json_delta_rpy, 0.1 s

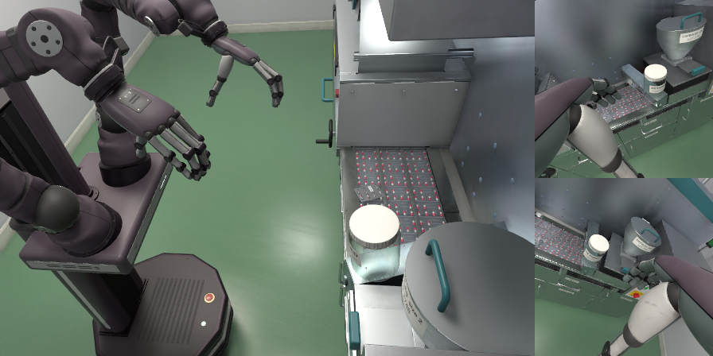R 445 -263 1393, 2 2 -100, 96 -26 2, 114, tips 15 -24 137, 21 109 141, 4 109 141, -13 110 136, -28 111 118. L 527 -14 1338, 1 -39 -92, -100 3 -2, 114, tips 16 34 132, 21 -118 135, 4 -119 135, -13 -119 130, -29 -117 114. Camera 707 -741 1822, -14 70 -70, 99 11 -9

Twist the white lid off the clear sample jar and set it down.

{"right": {"position": {"x": 22.2, "y": 1.9, "z": -8.1}, "rotation": {"roll": 0.2, "pitch": -0.2, "yaw": -2.4}}, "left": {"position": {"x": 17.7, "y": -7.1, "z": -11.0}, "rotation": {"roll": -3.8, "pitch": -0.1, "yaw": -0.3}}}
